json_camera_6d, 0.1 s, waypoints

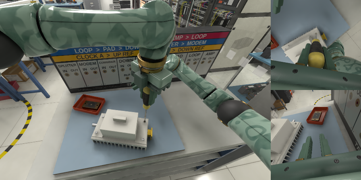R -5 -22 547, -86 47 18, -22 -68 70, 20. L 40 26 366, 0 72 70, 65 53 -55, 29. Base. Head -7 44. Camera 493, 0 -72 -70
{"right": {"position": [-0.005, -0.022, 0.547], "rotation": [-0.454, -0.568, -0.686, -0.217, -0.676, 0.704], "gripper": 0.020}, "left": {"position": [0.040, 0.026, 0.366], "rotation": [0.761, -0.452, 0.465, 0.648, 0.530, -0.547], "gripper": 0.029}, "base": [0.000, 0.000, 0.000], "head": [-0.124, 0.770]}

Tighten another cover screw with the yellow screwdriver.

{"right": {"position": [-0.005, -0.022, 0.547], "rotation": [-0.459, -0.566, -0.685, -0.219, -0.675, 0.705], "gripper": 0.020}, "left": {"position": [0.040, 0.027, 0.368], "rotation": [0.980, 0.138, -0.143, -0.199, 0.681, -0.704], "gripper": 0.000}, "base": [0.000, 0.000, 0.000], "head": [-0.131, 0.772]}
